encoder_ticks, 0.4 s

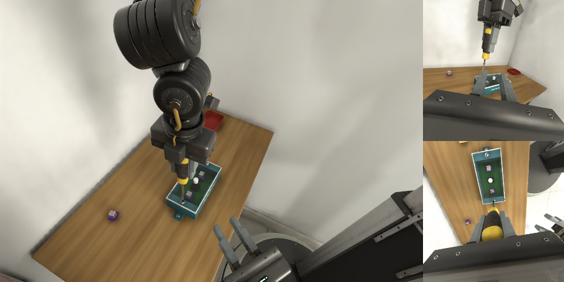R joints 68 28 -103 101 -71 -23 101, 431 -195 932, 0 0 -100, -87 50 0, 29. L joints 5 14 -55 72 -16 29 5, 354 -74 895, 35 -94 0, -94 -35 0, 28. Torso joints 946. Camera 450 83 1326, -17 -66 -73, -98 15 10
2824,2368,877,3197,1246,1783,3198,29,2105,2207,1424,2868,1867,2373,2101,28,946

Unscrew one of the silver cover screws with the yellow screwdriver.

2874,2358,795,3206,1309,1811,2598,0,2104,2208,1425,2873,1867,2370,2102,28,945
